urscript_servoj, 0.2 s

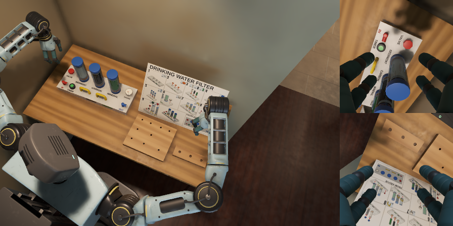R joints 115 53 -104 83 -76 98 80, 522 -312 310, 0 0 -100, -64 77 0, 60, tips 19 -38 131, 19 38 131, -19 38 131, -19 -38 131. L joints 115 74 -110 79 -84 95 39, 473 496 251, 0 0 -100, 83 56 0, 58, tips 18 37 131, 19 -37 131, -19 -37 131, -19 37 132. Torso joints 681. Base. Camera 66 -329 1322, 39 16 -91, 53 -85 8
servoj([2.0040, 0.9179, -1.8070, 1.4500, -1.3310, 1.7091, 1.3951]) # right
rq_move(118) # right
set_thumb([0.019, -0.038, 0.131]) # right
set_index([0.019, 0.038, 0.131]) # right
set_middle([-0.019, 0.038, 0.131]) # right
set_ring([-0.019, -0.038, 0.131]) # right
servoj([2.0064, 1.2877, -1.9234, 1.3842, -1.4654, 1.6572, 0.6799]) # left
rq_move(123) # left
set_thumb([0.018, 0.037, 0.131]) # left
set_index([0.019, -0.037, 0.131]) # left
set_middle([-0.019, -0.037, 0.131]) # left
set_ring([-0.019, 0.037, 0.132]) # left
set_torso([0.681])
set_base([0.000, 0.000, 0.0000])

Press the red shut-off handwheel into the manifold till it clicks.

halt
